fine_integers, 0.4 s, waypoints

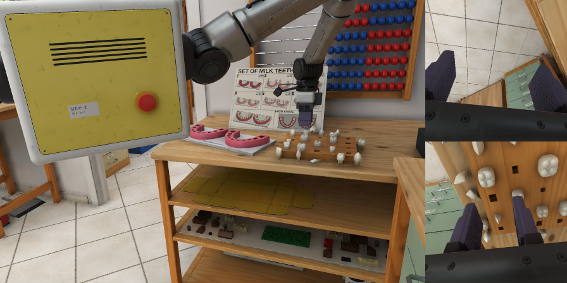R 154 -622 909, 0 0 -100, 72 -69 0, 41. L 449 15 1140, 0 0 -100, 0 -100 0, 94. Base. Camera -672 17 1196, 89 -32 -32, -36 -93 -6
15380,-62243,90910,28854,12374,32,4061,44859,1536,114029,31414,7,-7,9400,0,0,0

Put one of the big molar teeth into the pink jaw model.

14965,-60608,82586,28809,12536,36,4061,44857,1534,114033,31414,6,-7,9400,1,3,1
